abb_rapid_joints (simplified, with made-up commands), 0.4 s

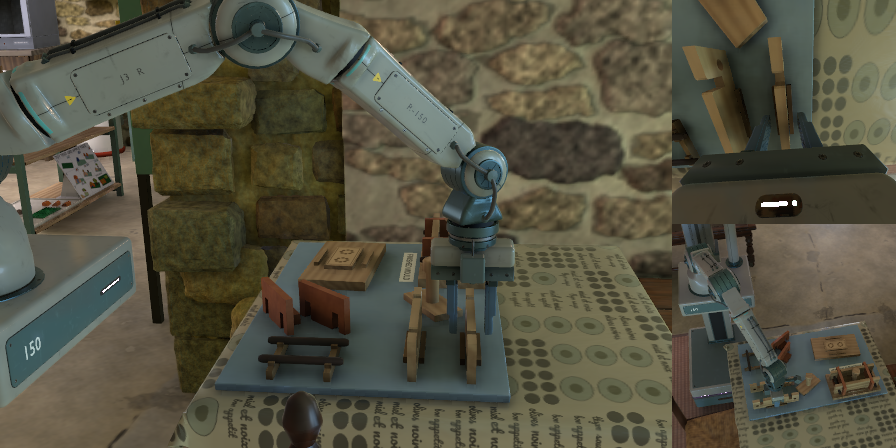R joints -15 63 12 70 -14 48 -61, 655 248 787, 0 -1 -100, 100 2 0, 38. Torso joints 523. Camera 651 -784 1249, -17 94 -29, 99 17 -3
MoveAbsJ [-14.7,62.7,12.3,70.0,-14.2,48.5,-61.4], v10, fine, tool0;
g_MoveTo 37.7;
Set_torso [522.9];

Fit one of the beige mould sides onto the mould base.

MoveAbsJ [-14.8,63.0,12.2,69.8,-14.3,48.2,-61.4], v10, fine, tool0;
g_MoveTo 0.0;
